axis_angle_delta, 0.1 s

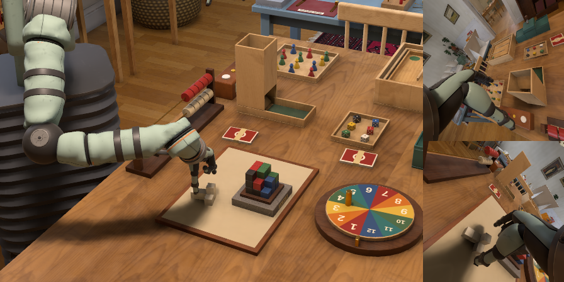R 312 -449 73, 5 -3 -100, 71 70 1, 51, tips 13 -4 104, 12 83 106, 6 37 62. L 514 -3 336, 0 0 -100, -100 0 0, 81, tips 13 10 103, 18 -89 104, 3 -89 105. Base. Camera -13 -1770 1038, 21 82 -53, 96 -28 -5

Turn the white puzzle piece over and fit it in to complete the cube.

right position: 0.1 0.6 0.3; rotation: -0.15 -0.20 0.97 17.1; gripper: 5.1; thumb: 0.0 0.0 0.1; index: 0.0 0.0 0.0; middle: 0.0 0.0 0.0
left position: 0.0 0.0 0.0; rotation: -0.71 -0.70 -0.07 0.1
base: 0.0 0.0 0.0
